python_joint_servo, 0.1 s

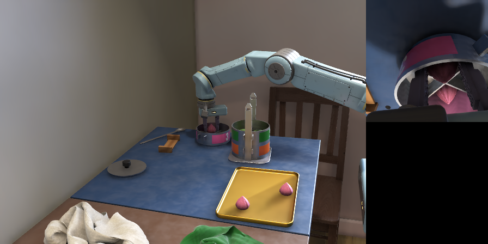R joints 16 68 -9 43 -15 82 19, 731 -222 39, 0 0 -100, -90 -43 0, 34. Torso joints 465. Camera 290 1201 566, 34 -89 -32, -94 -34 -4
arm.servo_j([0.271, 1.192, -0.152, 0.749, -0.260, 1.435, 0.329])
arm.gripper.move(0.034)
torso.move(0.465)

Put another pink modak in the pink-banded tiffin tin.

arm.servo_j([0.271, 1.206, -0.149, 0.755, -0.250, 1.406, 0.340])
